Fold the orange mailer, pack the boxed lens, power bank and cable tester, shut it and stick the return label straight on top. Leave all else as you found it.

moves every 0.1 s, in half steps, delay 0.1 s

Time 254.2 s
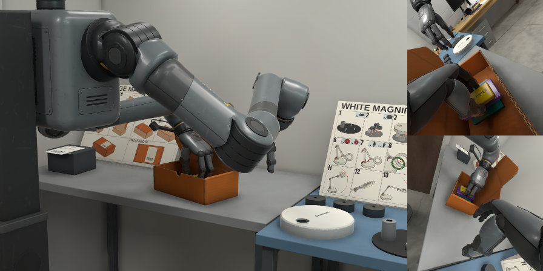C511 R538592627500600500451500587073t517502623i528591625m506592625r487540567e521557526 L497612667502600499424502565035t517485624i525434625m506434625r486457557e394567659

hold
R503500503t500495500i500505500m500504500 Lt501492499i500504499m500504499
R505500506t500490500i501510500m500510500 Lt500499500i500501500m500501500
Rt500486498i501513499m500514499 Lt500501500i500499500m500499500
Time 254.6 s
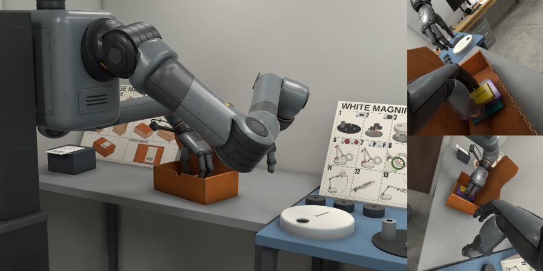C511 R538592628500600500451500587075t517501623i528592625m506593625r487540567e521557527 L497612667502600499424502565035t516485624i525433625m506433625r486457557e394567659

Lt500501500i500498500m500498500
Ri501505499m500506500 Lt500502500i500497500m500497500
Lt500502500i500497500m500497500
Lt501506500i501488500m500489500r500501503
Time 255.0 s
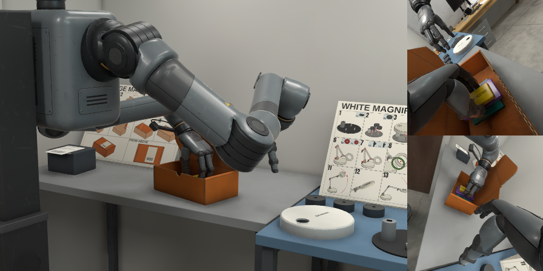C511 R539592628500600500451500587096t517488622i529605624m506606624r487540567e521557527 L497612667502600499424502565039t516487624i525432625m506431625r486457557e394567659

Lt501510500i502479499m500484500r500501505
Lt501514500i503473497m500481499r500501505
L500498500t501515500i502480499m500480499r500501505
L500492500501500501500t500516498i501485500m500482499r500501504
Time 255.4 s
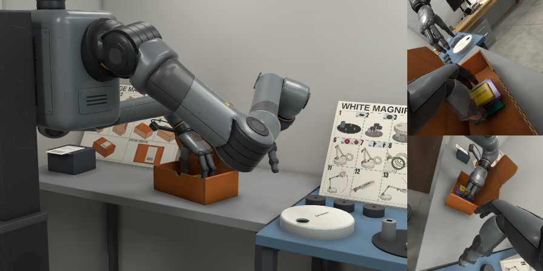C511 R539592628500600500451500587096t517487622i529606623m506607625r487540567e521557527 L497612667502600499424502565067t516497624i527412625m506416625r487458561e394567659

L499488499503500500500i501490500m500483500r500501504
L496506496512500492500t500506498r500501503
L495528491519502483500i500497499
L495536488524504479500
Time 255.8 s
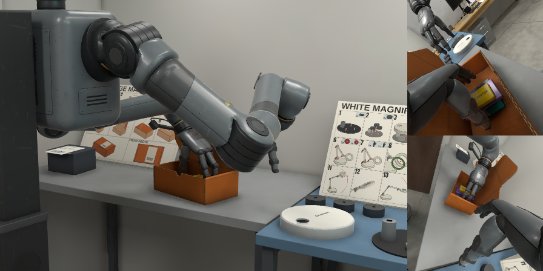C511 R539592628500600500451500587096t517487622i529606623m506607625r487540567e521557527 L497611667504600503424501565096t516512622i529395624m506394625r487459566e393568659

L495534488525504480500
L495532491519504485500
L497526494509502492500
L499522499
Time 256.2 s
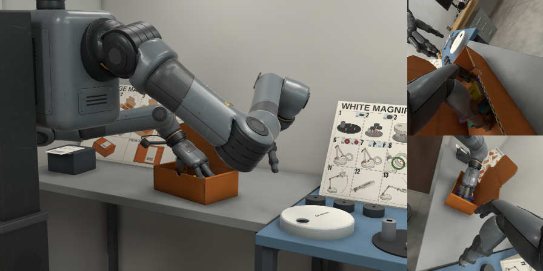C511 R539592628500600500451500587096t517487622i529606623m506607625r487540567e521557527 L496619665518596519426500567096t517513622i529394623m506393625r487460567e385573654

L499526501i500501500
R503502500 L500534500
L500538500
L499538501t501498501
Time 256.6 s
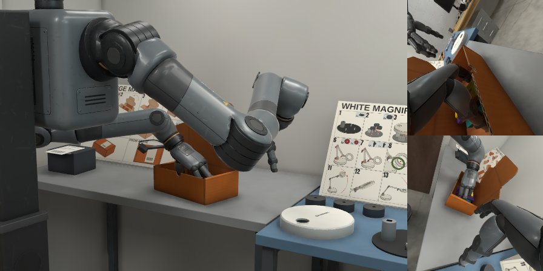C511 R538591628500600500451500587096t517487622i529606623m506607625r487540567e521557527 L496620665522595519426504567096t516514621i529394623m506393625r487460567e384573653

L499538501504500507500
hold
Lt502496502
hold
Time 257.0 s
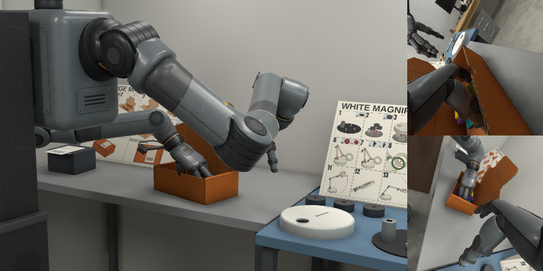C511 R538592628500600500451500587096t517487622i529606623m506607625r487540567e521557527 L496620665524595519426505568096t516515621i529395624m506393625r487460567e383574653

hold
R507504505 Lt503495502i500498500
R511504506
Lt503495502
Lt503495502
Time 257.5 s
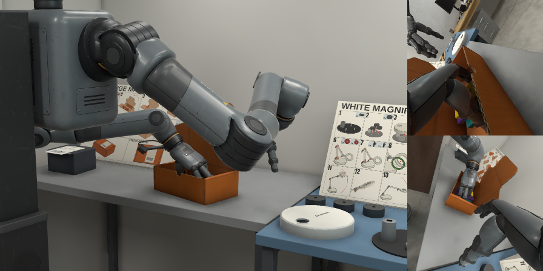C511 R539591628500600500451500587096t517487622i529606623m506607625r487540567e521557528 L496620665524595519426504568096t516514622i529393623m506393625r487460567e383574653

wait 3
Li500502501
hold
Lt503495502i500503501
hold
hold
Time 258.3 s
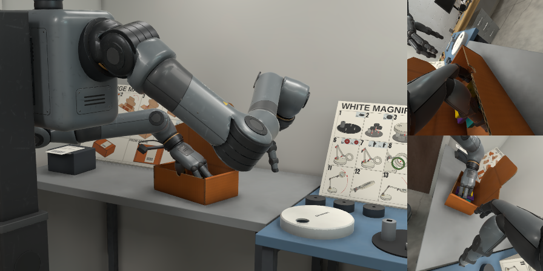C511 R539591628500600500451500587096t517487622i529606623m506607625r487540567e521557528 L496620665523595520426504568096t516513622i529393623m506393625r487460567e384574653

hold
hold
Lt504495502i500504502
hold
hold
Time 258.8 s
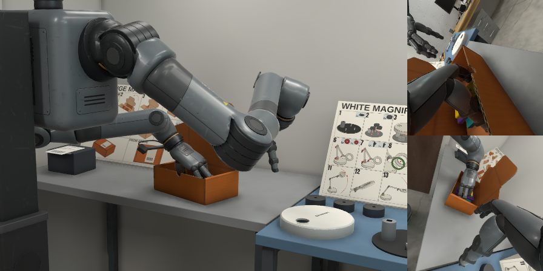C511 R539591628500600500451500587096t517487622i529606623m506607625r487540567e521557528 L496620665523595520427504568096t517514622i529393623m506393625r487460567e383574653

Lt504494502
hold
Li500503501
hold
Lt503492503
hold
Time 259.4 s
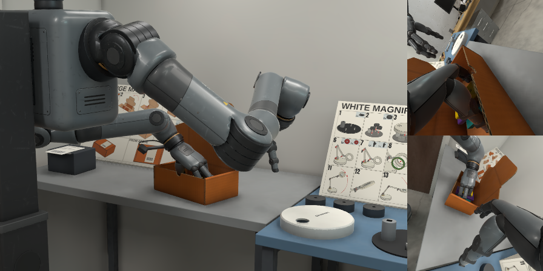C511 R539591628500600500451500587096t517487622i529606623m506607625r487540567e521557528 L496620665523595520427504568096t517515621i529394623m506393625r487460567e384574653

hold
hold
Lt503492503
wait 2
Lt504491503
hold
L499538501502498509500
L499538501502494509500
